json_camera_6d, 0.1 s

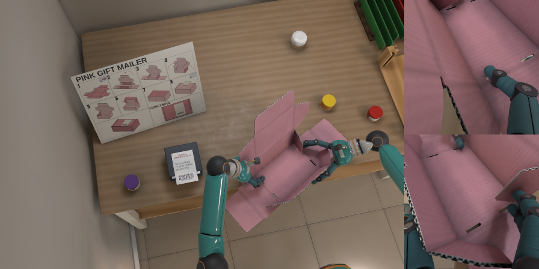R 389 99 1348, -85 33 41, -20 -92 33, 123, tips 0 -72 146, 12 70 147, -12 65 147. L 204 128 1326, 66 11 74, 21 92 -33, 38, tips 0 28 146, 12 -28 147, -12 -27 146. Base. Camera 2146, 0 -34 -94
{"right": {"position": [0.389, 0.099, 1.348], "rotation": [-0.489, -0.193, -0.850, -0.203, -0.923, 0.326], "gripper": 0.123, "thumb": [0.000, -0.072, 0.146], "index": [0.012, 0.070, 0.147], "middle": [-0.012, 0.065, 0.147]}, "left": {"position": [0.204, 0.128, 1.326], "rotation": [0.721, -0.371, -0.586, 0.209, 0.922, -0.327], "gripper": 0.038, "thumb": [0.000, 0.028, 0.146], "index": [0.012, -0.028, 0.147], "middle": [-0.012, -0.027, 0.146]}, "base": [0.000, 0.000, 0.000]}

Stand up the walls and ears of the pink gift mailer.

{"right": {"position": [0.388, 0.100, 1.348], "rotation": [-0.492, -0.193, -0.849, -0.204, -0.923, 0.328], "gripper": 0.122, "thumb": [0.000, -0.072, 0.146], "index": [0.012, 0.070, 0.147], "middle": [-0.012, 0.065, 0.146]}, "left": {"position": [0.223, 0.123, 1.324], "rotation": [0.732, -0.360, -0.578, 0.197, 0.925, -0.326], "gripper": 0.038, "thumb": [0.000, 0.029, 0.145], "index": [0.012, -0.027, 0.146], "middle": [-0.012, -0.027, 0.146]}, "base": [0.000, 0.000, 0.000]}
